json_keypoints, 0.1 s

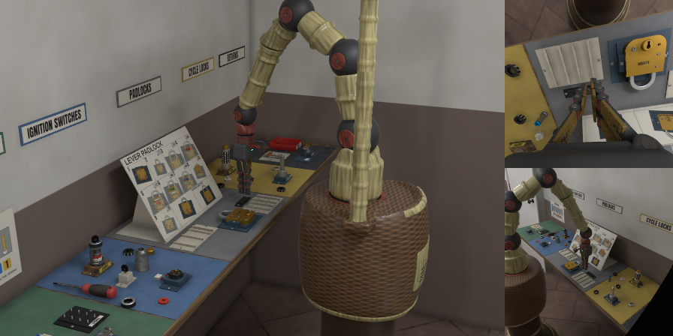R 473 -151 71, 0 -1 -100, 11 99 -1, 8. Base. Camera -412 1736 892, 39 -86 -34, -91 -41 0
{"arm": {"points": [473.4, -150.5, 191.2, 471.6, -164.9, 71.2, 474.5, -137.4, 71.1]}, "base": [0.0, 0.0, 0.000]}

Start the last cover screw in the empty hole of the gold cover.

{"arm": {"points": [452.6, -102.3, 191.9, 448.6, -114.0, 71.9, 454.8, -89.6, 71.9]}}
